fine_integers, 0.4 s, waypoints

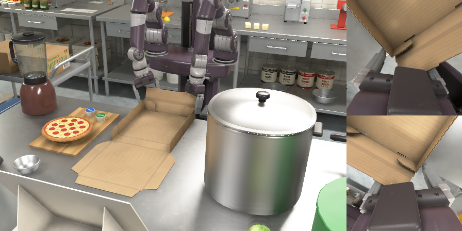R 374 -102 922, -3 27 -96, 56 -79 -24, 94. L 374 114 910, 7 -10 -99, -71 -70 2, 94. Base. Camera 1943 566 1681, -84 -29 -45, -33 94 1
37430,-10238,92198,-27397,-8532,-734,9400,37413,11372,91042,28385,-11861,1635,9400,0,0,0

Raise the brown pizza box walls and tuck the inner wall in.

38527,-10315,93476,-24934,-5179,-441,9400,38811,9741,91295,29916,-6598,1840,9400,5,20,2
